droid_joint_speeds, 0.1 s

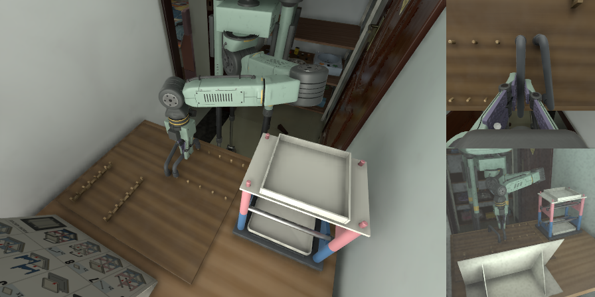R joints -52 103 87 127 -102 -85 -69, 596 -83 77, 0 0 -100, -11 -99 0, 13. Torso joints 607. Base. Camera 1006 213 643, -62 -23 -75, -34 94 0

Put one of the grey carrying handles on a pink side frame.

[-0.07, 0.29, -0.43, -0.18, -0.49, -0.21, 0.15, 1.00, -0.003, 0.000, 0.000, 0.00]
